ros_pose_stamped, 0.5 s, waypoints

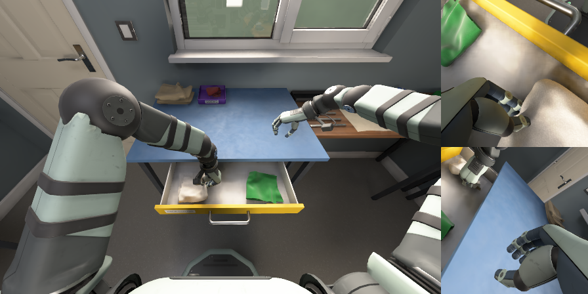R 561 -247 919, 1 5 -100, 34 94 5, 28, tips 13 19 105, 18 60 105, 3 59 106, -11 60 102. L 419 62 762, 0 55 -83, 0 83 55, 1, tips 12 -28 105, 21 -41 105, 4 -42 106, -11 -39 103. Base. Head 0 49. Camera 133 -2 1327, 66 0 -75, 0 -100 0
right_pose: {position: {x: 0.5608, y: -0.2465, z: 0.9190}, orientation: {x: -0.175, y: -0.984, z: -0.025, w: 0.000}}
right_gripper: {position: 0.0280}
right_thumb: {thumb_x: 0.0128, thumb_y: 0.0190, thumb_z: 0.1048}
right_index: {index_x: 0.0179, index_y: 0.0599, index_z: 0.1052}
right_middle: {middle_x: 0.0035, middle_y: 0.0594, middle_z: 0.1056}
right_ring: {ring_x: -0.0106, ring_y: 0.0601, ring_z: 0.1020}
left_pose: {position: {x: 0.4194, y: 0.0616, z: 0.7617}, orientation: {x: 0.001, y: -0.957, z: -0.289, w: 0.000}}
left_gripper: {position: 0.0006}
left_thumb: {thumb_x: 0.0123, thumb_y: -0.0284, thumb_z: 0.1053}
left_index: {index_x: 0.0206, index_y: -0.0414, index_z: 0.1053}
left_middle: {middle_x: 0.0036, middle_y: -0.0418, middle_z: 0.1063}
left_ring: {ring_x: -0.0109, ring_y: -0.0389, ring_z: 0.1027}
base: {forward: 0.0000, left: 0.0000, turn_left: 0.000}
head: {pan: 0.001, tilt: 0.849}

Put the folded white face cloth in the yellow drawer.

right_thumb: {thumb_x: 0.0126, thumb_y: 0.0186, thumb_z: 0.1048}
right_index: {index_x: 0.0179, index_y: 0.0597, index_z: 0.1054}
right_middle: {middle_x: 0.0035, middle_y: 0.0596, middle_z: 0.1056}
right_ring: {ring_x: -0.0107, ring_y: 0.0601, ring_z: 0.1020}
left_pose: {position: {x: 0.4192, y: 0.0560, z: 0.7636}, orientation: {x: 0.001, y: -0.957, z: -0.290, w: 0.000}}
left_gripper: {position: 0.0253}
left_thumb: {thumb_x: 0.0130, thumb_y: -0.0187, thumb_z: 0.1044}
left_index: {index_x: 0.0182, index_y: -0.0592, index_z: 0.1057}
left_middle: {middle_x: 0.0034, middle_y: -0.0578, middle_z: 0.1051}
left_ring: {ring_x: -0.0110, ring_y: -0.0577, ring_z: 0.1027}
